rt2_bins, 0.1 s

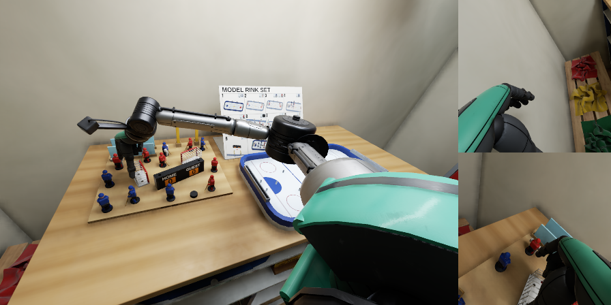R 612 -165 83, 2 17 -99, 100 -6 1, 62, tips 15 -6 124, 16 99 126, 6 43 74, -10 40 67, -21 39 59. L 314 463 233, 0 0 -100, -100 0 0, 96, tips 15 12 123, 21 -106 124, 4 -106 125, -13 -107 122, -28 -104 102. Base. Head -46 29. Camera 127 -65 438, 54 -63 -56, -71 -70 10

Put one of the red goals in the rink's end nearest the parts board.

0 128 125 129 128 128 127 90 128 128 128 128 128 128 128 128 128 128 128 128 128 128 128 128 128 128 128 128 128 0 128 128 128 128 128 128 128 128 128 128 128 128 128 128 128 128 128 128 128 128
